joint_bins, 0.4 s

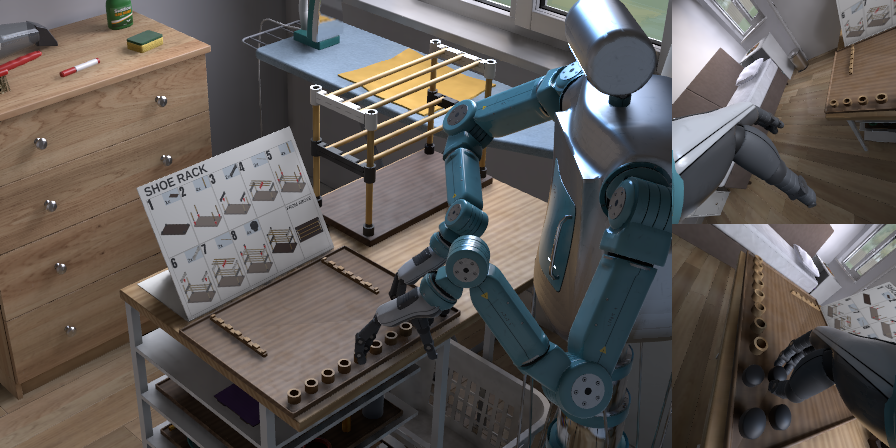R joints 57 37 -100 117 10 -73 89, 379 -101 33, 0 0 -100, 99 16 0, 19, tips 15 31 124, 24 65 125, 6 64 125. L joints 22 28 3 127 28 -106 15, 444 311 234, 0 0 -100, -100 0 0, 96, tips 15 12 123, 21 -106 124, 4 -106 125. Torso joints 390. Base. Camera 556 1741 1362, -1 -85 -52, -100 1 0

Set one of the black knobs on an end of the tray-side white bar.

146 149 141 153 154 118 118 10 128 129 128 128 128 128 128 127 128 128 128 128 128 128 128 128 255 128 128 128 128 128 128 128 128 128 128 128 128 128
